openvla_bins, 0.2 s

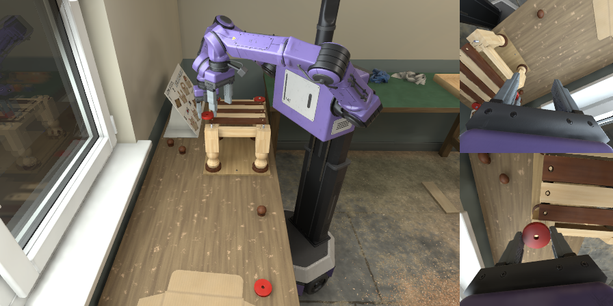R -95 -164 1239, 0 80 60, 97 -14 19, 53. L -32 -174 1030, 1 81 59, -68 44 -59, 66. Base. Camera 897, 0 -80 -60

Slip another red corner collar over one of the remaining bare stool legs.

131 138 132 128 128 128 109 128 128 128 128 128 128 179 128 128 128
